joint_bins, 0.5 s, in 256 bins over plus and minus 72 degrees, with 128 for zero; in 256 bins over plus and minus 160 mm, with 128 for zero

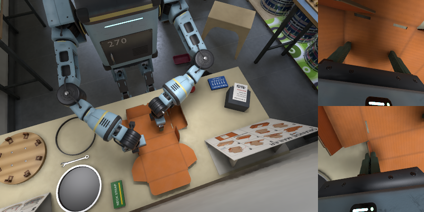R joints 84 14 -89 56 82 -83 43, 554 -118 906, -7 0 -100, 1 100 0, 3. L joints 77 16 -93 83 70 -79 -21, 442 42 855, 0 0 -100, 100 -1 0, 100. Torso joints 513. Base. Camera 787 -59 1873, -39 12 -91, 32 95 -1

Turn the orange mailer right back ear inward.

127 147 124 177 110 136 160 9 128 128 128 128 128 128 128 231 128 128 128 128
